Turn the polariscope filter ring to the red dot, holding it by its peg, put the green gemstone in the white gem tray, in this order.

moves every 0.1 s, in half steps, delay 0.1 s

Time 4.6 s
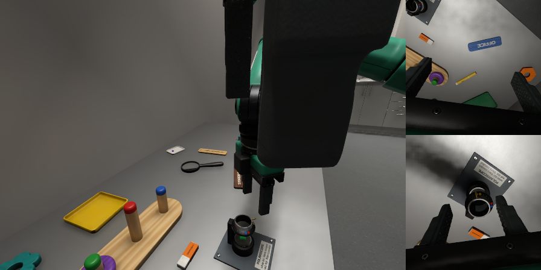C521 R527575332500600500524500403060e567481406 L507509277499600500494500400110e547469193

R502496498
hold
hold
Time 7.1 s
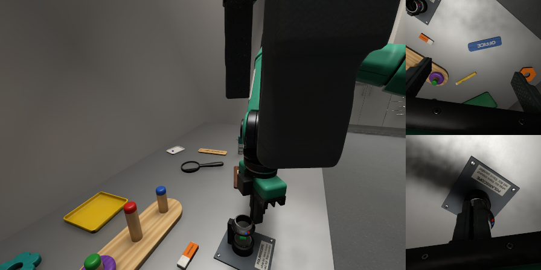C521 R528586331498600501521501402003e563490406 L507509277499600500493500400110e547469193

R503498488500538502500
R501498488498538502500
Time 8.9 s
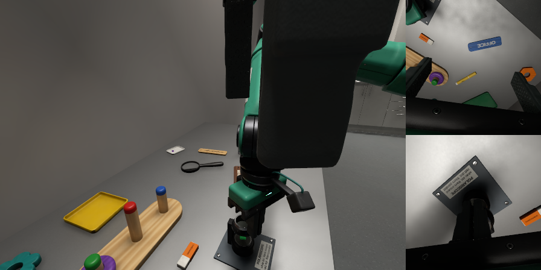C521 R524586322498600501413498452003e557488397 L507509277499600500493500400110e547469193

R493498495500528500500
R496498496500518502500
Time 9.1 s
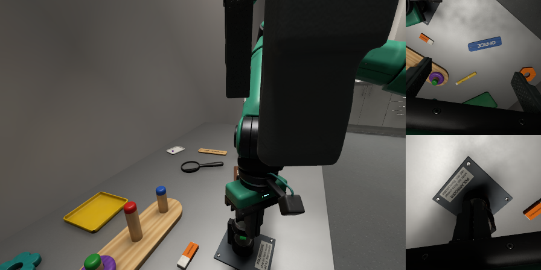C521 R523586321498600501407499465003e557487395 L507509277499600500493500400110e547468193

R498498496498510502500
hold
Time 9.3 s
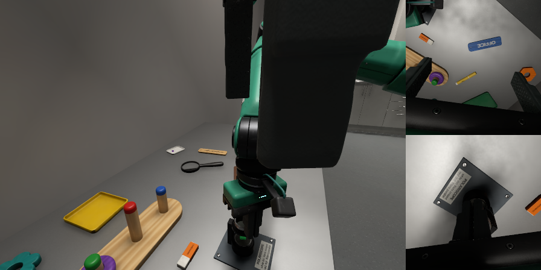C521 R522586321498600501404498472003e556487395 L507509277499600500493500400110e547468193

hold
hold
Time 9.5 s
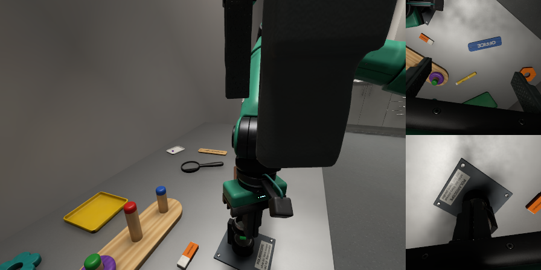C521 R522586321498600501404498474003e556487395 L507509277499600500493500400110e547468193

R500498498500498500513
hold
hold
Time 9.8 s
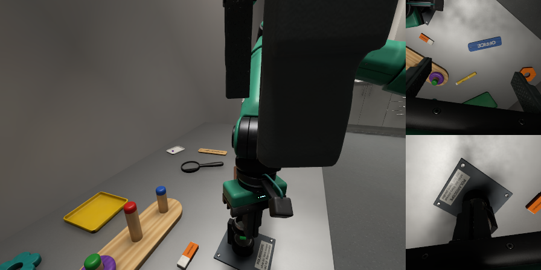C521 R522586321498600501404498474007e556487395 L507509277499600500493500400110e547468193

hold
R504492500500500500510
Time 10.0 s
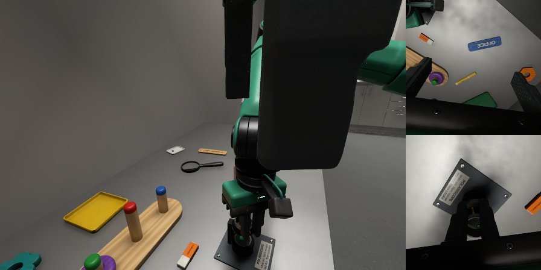C521 R522586321498600501404498473016e556487395 L507509276500600500494500400110e547468193

R504480500
R502474498494500501500
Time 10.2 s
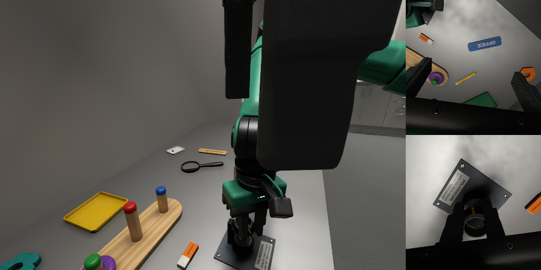C521 R522586321498600501404498473026e556487395 L507509276500600500494500400110e547468193

R505474495486502502500
R507478495473506503500
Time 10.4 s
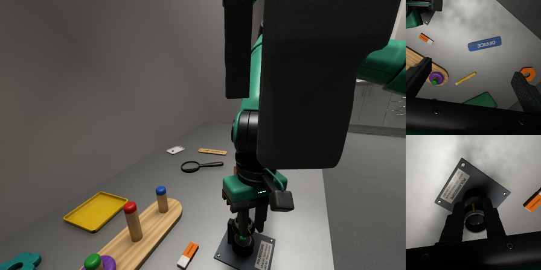C521 R522583321498600499404497473026e558486396 L507509276499600500493500400110e547468193

R509486491455510503500
R509492489443516501500e554558587
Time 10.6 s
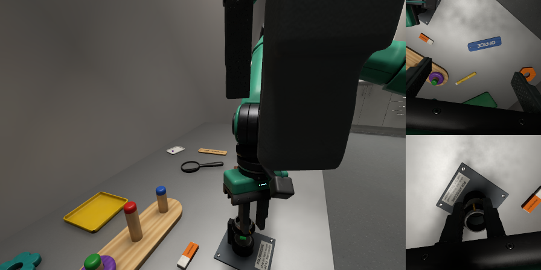C521 R522581320496599490403494476026e561487402 L507509276499600500493500400110e547468193

R511494491440522499500e559564581
R511494489442528497500e563572580
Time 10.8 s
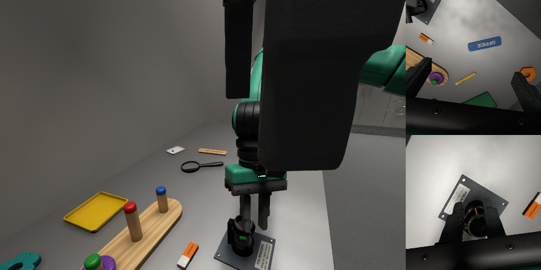C521 R523580319495595470402489483026e567493411 L507509276499600500493500400110e547469193

R513494489442532495500e564576570
R513494491444534494500e564570560
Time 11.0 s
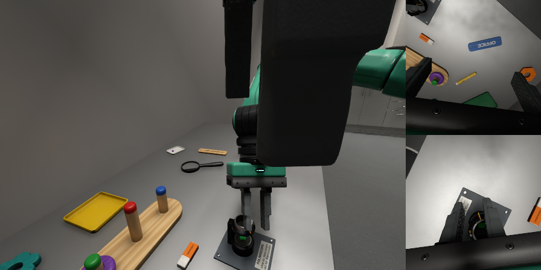C521 R524579318492586450401488495026e574500420 L507509277499600500493500400110e547468193

R511496495446536494500e561568547
R510498497449538492500e556560539
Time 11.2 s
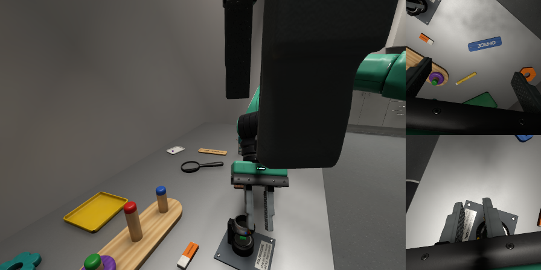C521 R525579317487574434401491510026e581508427 L507509277499600500493500400110e547468193

R512498497451542488500e553558530
R514498498455544487500e544542523
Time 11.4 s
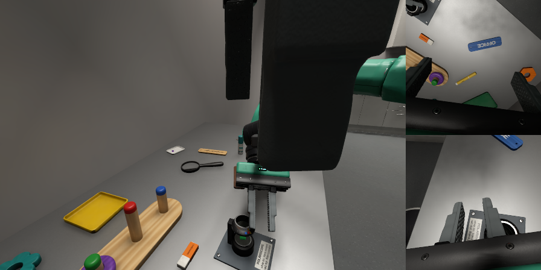C521 R526579317479561424403498525026e588514431 L507509277500600500493500400110e547469193

R514504500457548485500
R514502500462550483500e504490502
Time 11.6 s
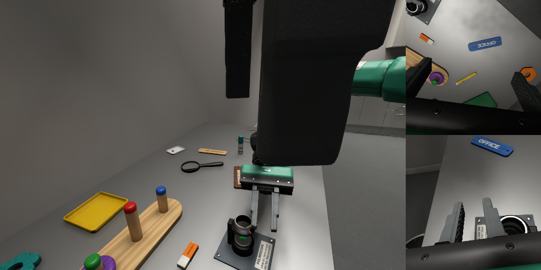C521 R527579317469549419409509540026e593518434 L507509277500600500493500400110e547469193

R514502500466552484500e488484497
R513506506474556485500e487504492
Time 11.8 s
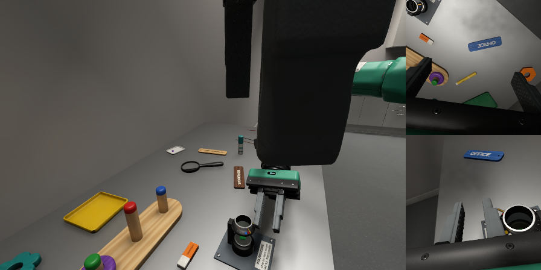C521 R529579318456539419419522554026e594517435 L507509277499600500493500400110e547469193

R515514512482560484500e489524495
R512518516495562489500e481546490
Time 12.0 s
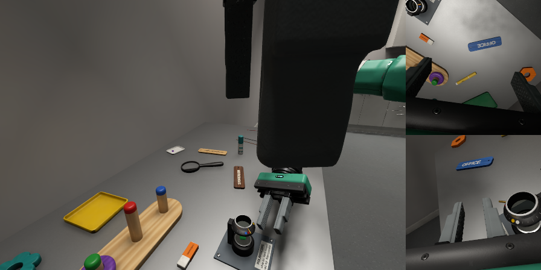C521 R530580318442533426434533567026e593517434 L507509277500600500494500400110e547469193

R510524519508562497500e461556475
R508530521521560507500
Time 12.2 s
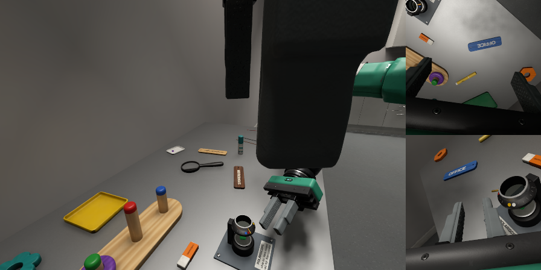C521 R531582320428534440452538579026e591521433 L507509277500600500494500400110e547469193

R502530520531556514500
R496528518536552516500
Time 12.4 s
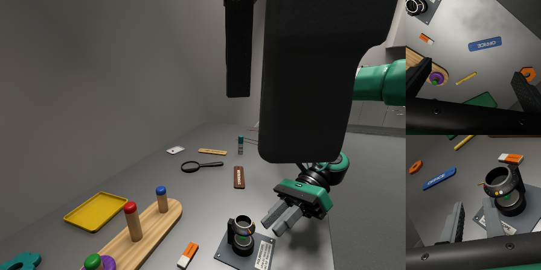C521 R532586323416537460471532590026e585528429 L507509277499600500493500400110e547468193

R492528517536548516500
R495522511533540514500
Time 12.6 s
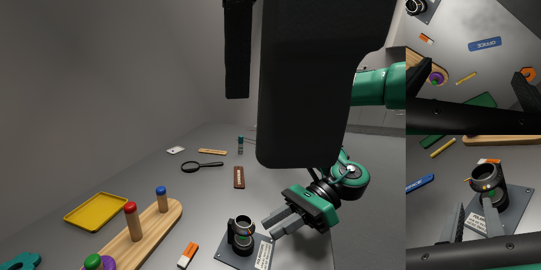C521 R531589325408536482488518598026e575535421 L507509277500600500493500400110e547469193

R497512506523528511500e468560444
R498504502513518508500e493548473
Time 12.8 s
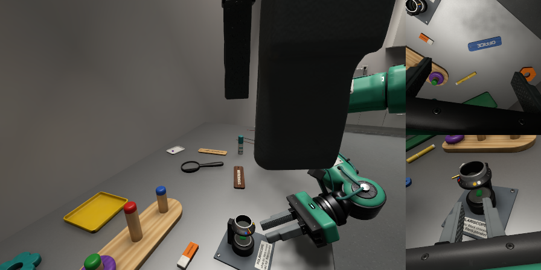C521 R531592327406533501503505600026e569543412 L507509277500600500493500400110e547468193

hold
hold
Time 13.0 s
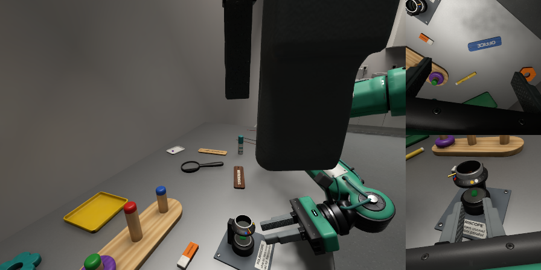C521 R531593328405530510510500599026e568548409 L507509276500600500493500400110e547469193

R500498498
hold
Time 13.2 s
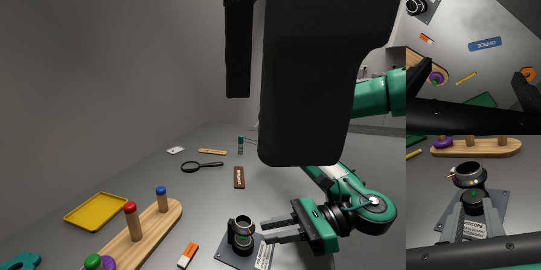C521 R530593328405530510511500599026e568549409 L507509277499600500493500400110e547468193

hold
R494500499500502502500
R484502500500504502500
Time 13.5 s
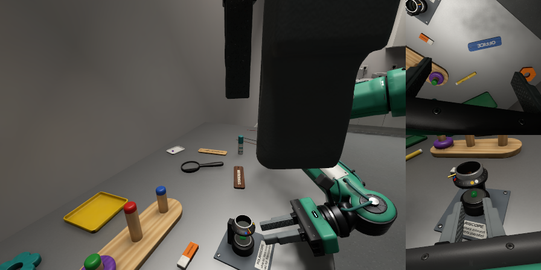C521 R530593328405530510511500599026e568549409 L507509276499600500494500400110e547469193

R473504503500506502500
R465504504500506502500
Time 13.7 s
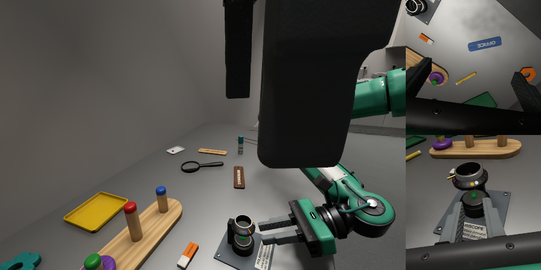C521 R529594328405529512512500599026e568549408 L507509277499600500494500400110e547469193

R465504504500506502500
R471504503500506500500
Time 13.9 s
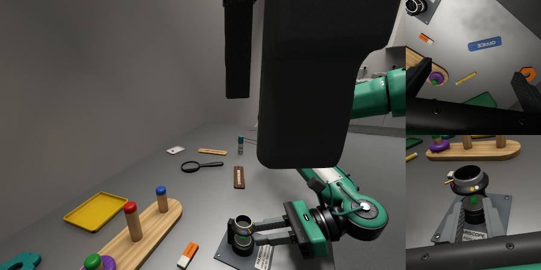C521 R525594328405528514515500599026e567549408 L507509276499600500493500400110e547469193

R478502501
R484502502
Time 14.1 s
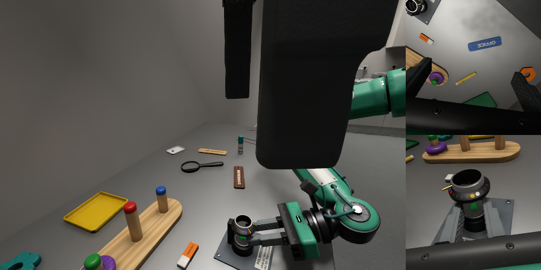C521 R521595329405528516517500599026e567549407 L507509277499600500493500400110e547469193

R492502501
R498502500
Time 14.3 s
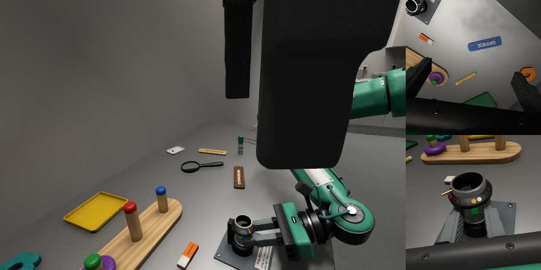C521 R519595329406528516517500598026e566549407 L507509276499600500493500400110e547468193

hold
R500500500500500500482
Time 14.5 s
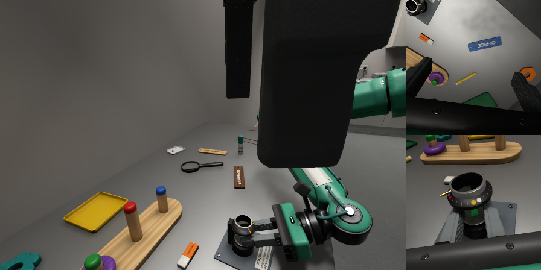C521 R518596329405528516517501598026e566549407 L507509277499600500493500400110e547468193

hold
hold
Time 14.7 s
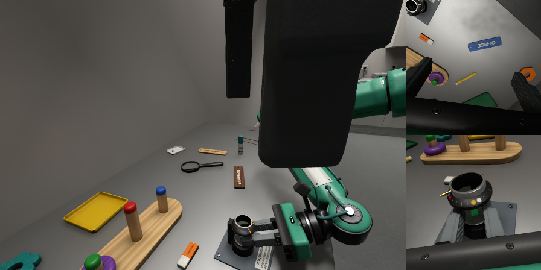C521 R518596329405528516517501599014e566549407 L507509276499600500493500400110e547468193

hold
hold
R502500500500500500497
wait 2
R510496497
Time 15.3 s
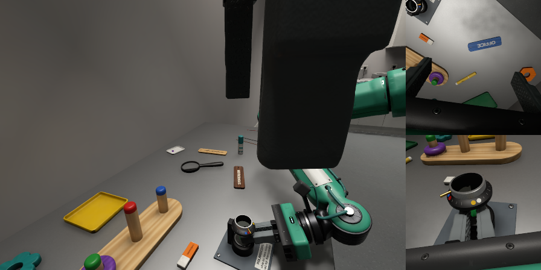C521 R518596329405528516517501599009e567549407 L507509276499600500494500400110e547469193

R521490496
R535486492e496502496
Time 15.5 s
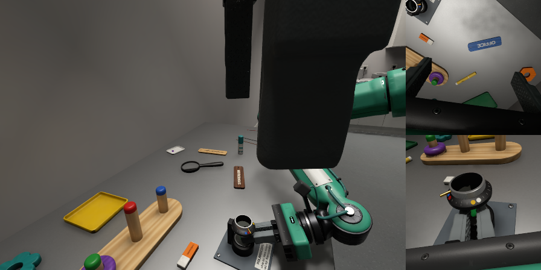C521 R519595329405528516517501599009e567549407 L507509276500600500493500400110e547469193

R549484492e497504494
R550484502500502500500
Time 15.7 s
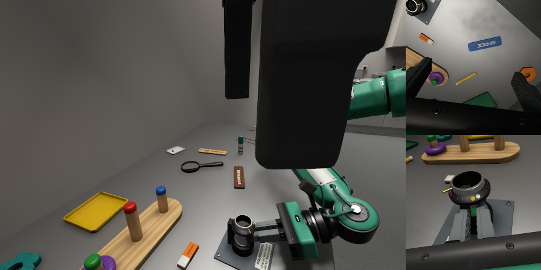C521 R522594328406528516517501599009e566550407 L507509277500600500493500400110e547469193

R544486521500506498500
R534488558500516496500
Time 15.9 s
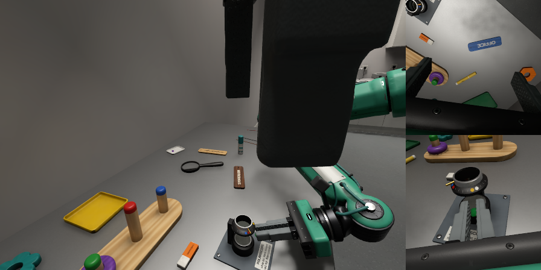C521 R528593328406529517518501598009e567550407 L507509276499600500493500400110e547468193

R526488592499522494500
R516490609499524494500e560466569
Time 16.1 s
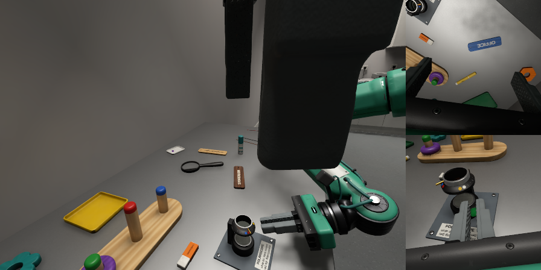C521 R532591334407530522523500597009e570550410 L507509276500600500493500400110e547468193

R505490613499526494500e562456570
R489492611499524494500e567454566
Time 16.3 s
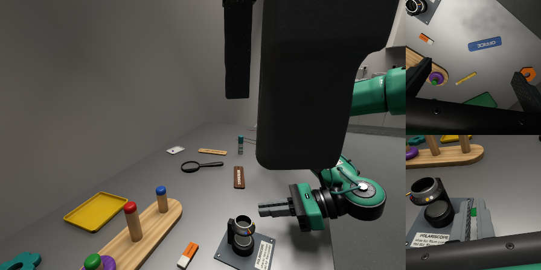C521 R533591346410533529531500595009e577546418 L507509277499600500493500400110e547468193

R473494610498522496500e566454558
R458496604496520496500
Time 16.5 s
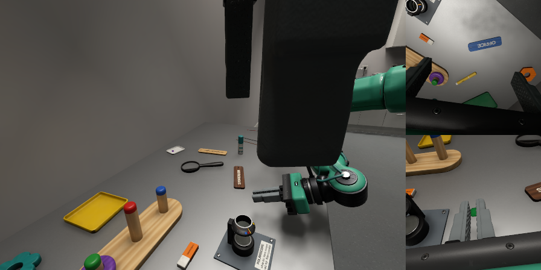C521 R532590358414535537540500592009e584541425 L507509277499600500494500400110e547469193

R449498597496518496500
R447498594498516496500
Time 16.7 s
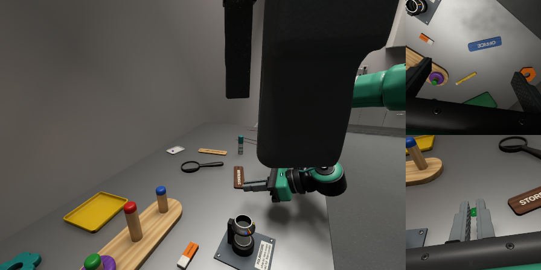C521 R527590370418537543546501589009e591537431 L507509277499600500494500400110e547469193

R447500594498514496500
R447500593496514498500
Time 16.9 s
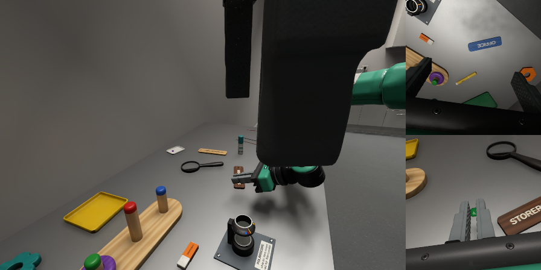C521 R521590381421539548552501585009e596533434 L507509277499600500494500400110e547469193

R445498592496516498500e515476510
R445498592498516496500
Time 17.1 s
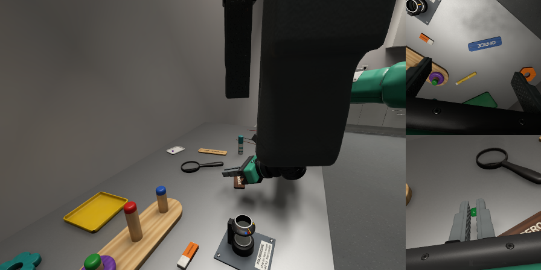C521 R515590391424540551557501582009e600531436 L507509277499600500493500400110e547469193

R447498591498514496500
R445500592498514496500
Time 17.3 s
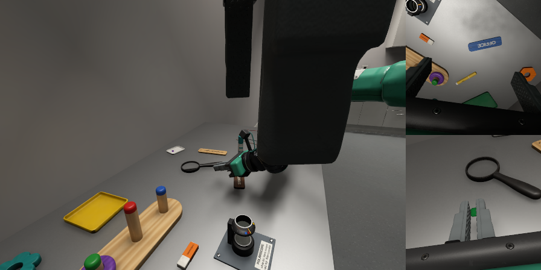C521 R509590402428542556562501579009e601528437 L507509277499600500493500400110e547469193

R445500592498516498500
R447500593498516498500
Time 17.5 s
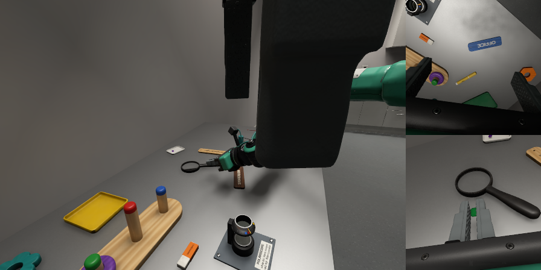C521 R502590412432543559566501575009e601528437 L507509277499600500493500400110e547469193

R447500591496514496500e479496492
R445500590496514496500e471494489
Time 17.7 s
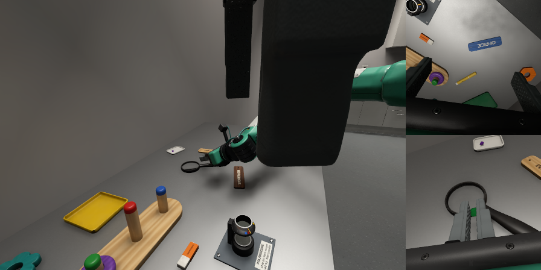C521 R496591422436545563570501571009e600527437 L507509277499600500493500400110e547469193

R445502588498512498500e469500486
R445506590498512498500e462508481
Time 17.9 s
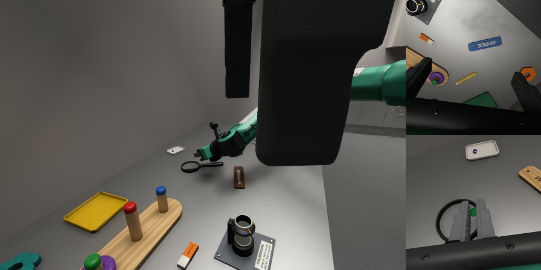C521 R490591433440547565574500567009e598527436 L507509277499600500493500400110e547469193

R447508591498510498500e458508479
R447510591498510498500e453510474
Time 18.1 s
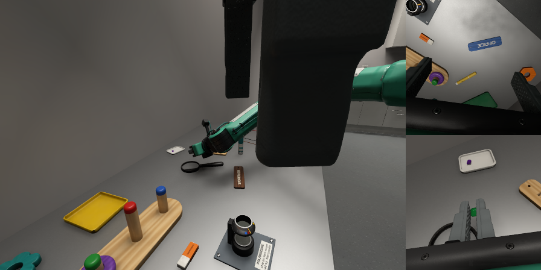C521 R484592443444548568577500564009e595527434 L507509277499600500493500400110e547468193

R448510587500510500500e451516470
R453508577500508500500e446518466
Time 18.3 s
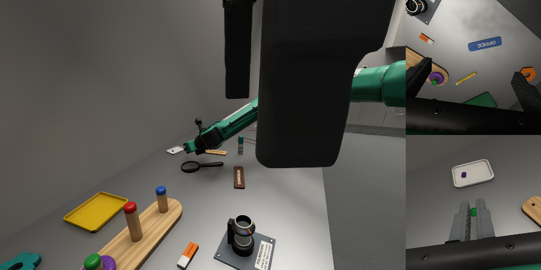C521 R477593454447549569580500560009e590528432 L507509277499600500493500400110e547469193

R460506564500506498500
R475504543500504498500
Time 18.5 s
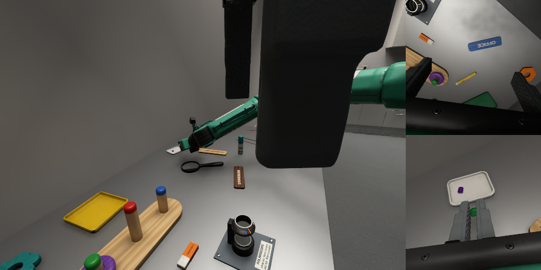C521 R472595463450549571582500558009e585530429 L507509277499600500493500400110e547469193

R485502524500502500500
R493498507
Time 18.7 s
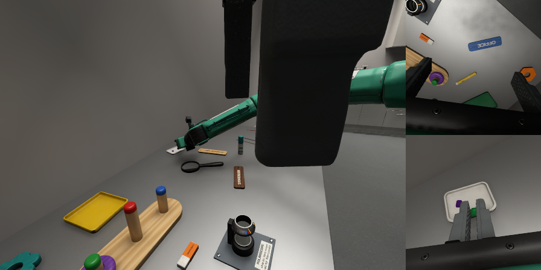C521 R468595469452550572583500556009e581531426 L507509277499600500493500400110e547468193

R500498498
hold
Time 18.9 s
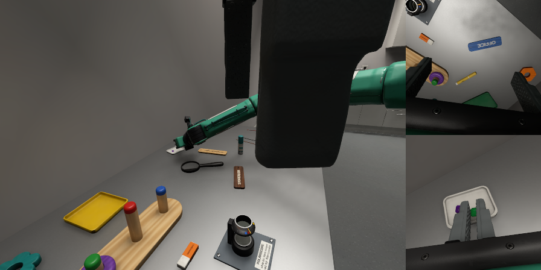C521 R467596470452550572583500556009e580531425 L507509277499600500493500400110e547468193

hold
hold
